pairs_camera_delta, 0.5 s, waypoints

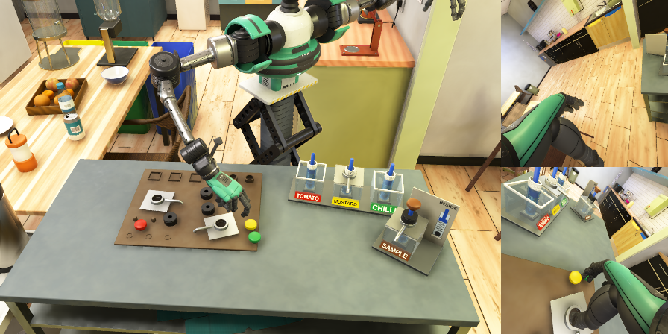R -56 124 1264, 1 77 64, 90 27 -34, 68, tips 15 5 124, 24 88 126, 7 88 125, -10 41 66, -22 39 59. L 682 -555 1477, 1 77 64, -65 -48 59, 96, tips 15 12 123, 21 -106 124, 4 -106 125, -13 -107 122, -28 -104 102. Base. Camera 985, -1 -77 -64

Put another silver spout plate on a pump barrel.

R: position x=-36 y=+35 z=+12 rotation rx=+0.1 ry=+2.1 rz=+1.8 thumb thumb_x=+0 thumb_y=+0 thumb_z=+0 index index_x=+0 index_y=+0 index_z=+0 middle middle_x=+0 middle_y=+0 middle_z=+0 ring ring_x=+0 ring_y=+0 ring_z=+0 little little_x=+0 little_y=+0 little_z=+0 | L: position x=+0 y=+0 z=+0 | base forward=+0 left=+0 turn_left=+0.0
